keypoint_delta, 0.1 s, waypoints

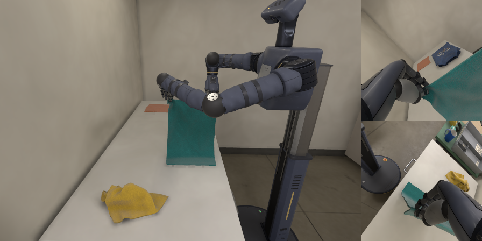R 188 321 1115, 2 92 40, -3 40 -92, 0, tips 16 33 124, 22 48 125, 3 47 125, -13 47 122, -28 49 109. L -58 320 1126, 1 92 40, -4 40 -92, 0, tips 16 -37 124, 22 -51 126, 3 -48 126, -13 -47 122, -27 -49 109. Base. Camera 1487, 0 38 93, 100 0 0

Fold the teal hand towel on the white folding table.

R502537545501502496501501495t506545475i496475487m502487492r500500500l500500500 L501537543500501496500502496t506455474i495528485m502514492r500500500l500500500 B500500500
